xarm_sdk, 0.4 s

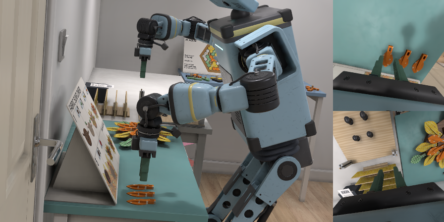R 404 -355 202, 0 0 -100, 1 100 0, 28. L 410 470 43, 1 -1 -100, -2 100 -1, 29. Base. Camera 513 1969 587, -10 -97 -22, -99 7 11
right.set_servo_cartesian([403.8, -354.9, 202.4, -180.0, -0.1, 179.7])
right.set_gripper_position(220)
left.set_servo_cartesian([410.4, 470.2, 42.5, -179.5, 0.7, -179.0])
left.set_gripper_position(220)
base.move(0.0, 0.0, 0.0)

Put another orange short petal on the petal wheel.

right.set_servo_cartesian([403.8, -354.9, 202.3, -180.0, -0.1, 179.7])
left.set_servo_cartesian([410.9, 468.8, 16.4, -179.5, 0.6, -179.9])
base.move(0.0, 0.1, 0.0)
